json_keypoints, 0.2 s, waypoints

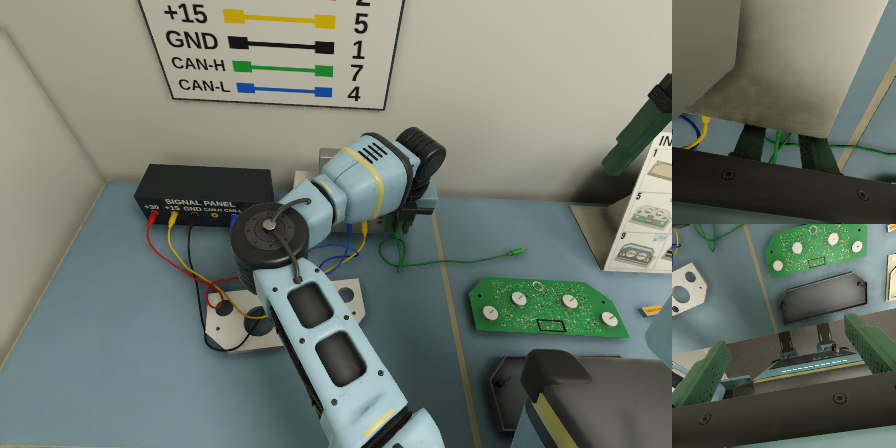R 364 28 439, 0 0 -100, 0 -100 0, 110. L 568 217 52, 0 -1 -100, 1 -100 1, 28. Base. Camera 97 369 662, 61 -3 -79, 2 -100 5
{"right": {"points": [363.9, 28.4, 558.6, 364.0, 93.5, 438.7, 364.0, -36.5, 438.6]}, "left": {"points": [567.5, 217.5, 171.9, 568.1, 192.4, 52.0, 567.7, 240.9, 51.7]}, "base": [0.0, 0.0, 0.000]}

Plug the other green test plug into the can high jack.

{"right": {"points": [364.2, 28.4, 558.5, 364.3, 93.5, 438.5, 364.3, -36.5, 438.5]}, "left": {"points": [566.1, 217.3, 178.3, 567.2, 192.3, 58.5, 567.2, 240.8, 58.2]}, "base": [0.4, 0.0, -0.001]}
